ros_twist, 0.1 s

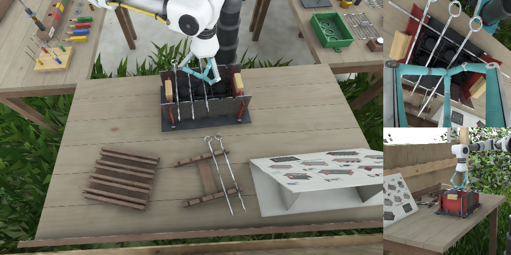R 366 -311 139, 0 0 -100, 29 96 0, 1, tips 0 -8 166, 4 3 168, -5 3 167. Base. Camera 789 -513 697, -43 14 -89, 39 92 -4

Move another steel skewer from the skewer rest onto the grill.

twist: {linear: {x: -0.006, y: 0.008, z: -0.063}, angular: {x: 0.00, y: 0.00, z: 0.00}}
gripper: {position: 0.001}
thumb: {thumb_x: 0.000, thumb_y: 0.000, thumb_z: 0.000}
index: {index_x: 0.000, index_y: 0.000, index_z: 0.000}
middle: {middle_x: 0.000, middle_y: 0.000, middle_z: 0.000}
cmd_vel: {linear: {x: 0.000, y: 0.000}, angular: {z: 0.00}}
